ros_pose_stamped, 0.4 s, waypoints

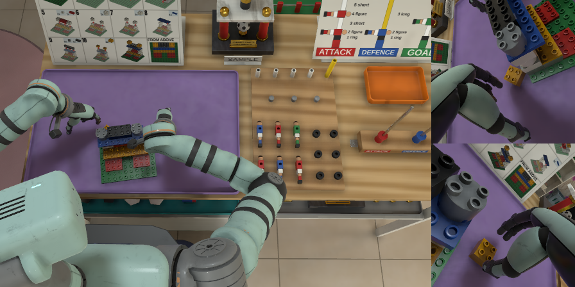R 468 -89 857, 0 1 -100, 100 -3 0, 44, tips 13 11 104, 20 67 105, 5 68 105. L 465 143 870, -15 26 -95, -48 82 30, 49, tips 13 3 105, 12 -82 105, 5 -36 62. Base. Camera 19 -237 1949, 35 0 -94, 1 -100 0
right_pose: {position: {x: 0.4679, y: -0.0895, z: 0.8566}, orientation: {x: -0.716, y: -0.698, z: -0.004, w: 0.001}}
right_gripper: {position: 0.0438}
right_thumb: {thumb_x: 0.0125, thumb_y: 0.0113, thumb_z: 0.1041}
right_index: {index_x: 0.0199, index_y: 0.0674, index_z: 0.1051}
right_middle: {middle_x: 0.0052, middle_y: 0.0679, middle_z: 0.1054}
left_pose: {position: {x: 0.4646, y: 0.1431, z: 0.8696}, orientation: {x: 0.258, y: -0.954, z: -0.149, w: 0.039}}
left_gripper: {position: 0.0493}
left_thumb: {thumb_x: 0.0129, thumb_y: 0.0027, thumb_z: 0.1046}
left_index: {index_x: 0.0125, index_y: -0.0821, index_z: 0.1047}
left_middle: {middle_x: 0.0051, middle_y: -0.0364, middle_z: 0.0622}
base: {forward: 0.0000, left: 0.0000, turn_left: 0.000}

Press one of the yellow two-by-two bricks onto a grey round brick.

right_pose: {position: {x: 0.4683, y: -0.0892, z: 0.8429}, orientation: {x: -0.716, y: -0.698, z: -0.004, w: 0.001}}
right_gripper: {position: 0.0442}
right_thumb: {thumb_x: 0.0126, thumb_y: 0.0111, thumb_z: 0.1041}
right_index: {index_x: 0.0198, index_y: 0.0680, index_z: 0.1051}
right_middle: {middle_x: 0.0052, middle_y: 0.0680, middle_z: 0.1053}
left_pose: {position: {x: 0.4645, y: 0.1428, z: 0.8694}, orientation: {x: 0.253, y: -0.955, z: -0.151, w: 0.042}}
left_gripper: {position: 0.0495}
left_thumb: {thumb_x: 0.0129, thumb_y: 0.0034, thumb_z: 0.1047}
left_index: {index_x: 0.0125, index_y: -0.0816, index_z: 0.1047}
left_middle: {middle_x: 0.0051, middle_y: -0.0364, middle_z: 0.0623}
base: {forward: -0.0002, left: 0.0002, turn_left: 0.000}
